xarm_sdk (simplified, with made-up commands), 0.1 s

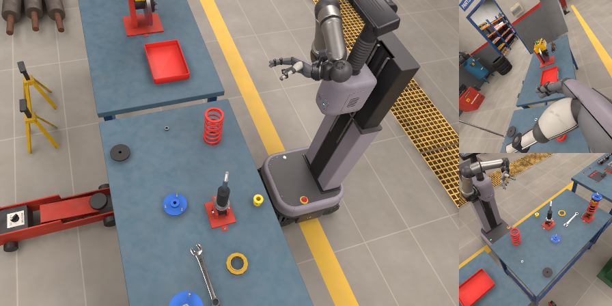R 417 56 514, 97 0 -23, -7 -96 -28, 81, tips 13 -11 103, 20 89 104, 5 90 105, -9 34 56. Base. Camera 906 827 1349, -24 -50 -83, -95 30 9
arm.set_servo_cartesian([416.8, 56.3, 513.6, -129.5, -68.7, -52.6])
arm.set_gripper_position(850)
arm.move_thumb(12.6, -10.6, 103.2)
arm.move_index(19.8, 88.9, 104.3)
arm.move_middle(5.2, 89.6, 105.3)
arm.move_ring(-8.6, 34.0, 55.6)
base.move(0.0, 0.0, 0.0)

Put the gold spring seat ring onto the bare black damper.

arm.set_servo_cartesian([418.1, 58.7, 512.8, -130.0, -68.8, -52.2])
arm.move_thumb(12.5, -10.3, 103.3)
arm.move_index(19.9, 89.0, 104.3)
arm.move_middle(4.8, 89.6, 105.3)
arm.move_ring(-8.6, 34.0, 55.5)
base.move(10.1, 43.0, -0.6)
